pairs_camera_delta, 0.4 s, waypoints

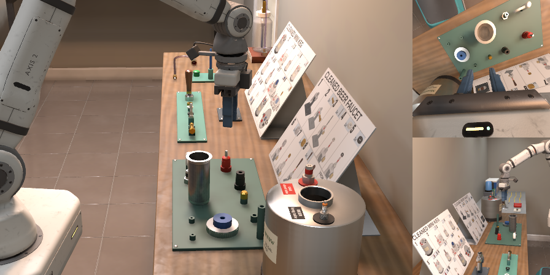R 53 -43 1369, 0 92 40, 26 -39 89, 34. Camera 1556, 1 -91 -40

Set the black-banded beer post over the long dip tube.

position x=-53 y=+7 z=+83 rotation rx=+0.2 ry=-41.9 rz=-18.7
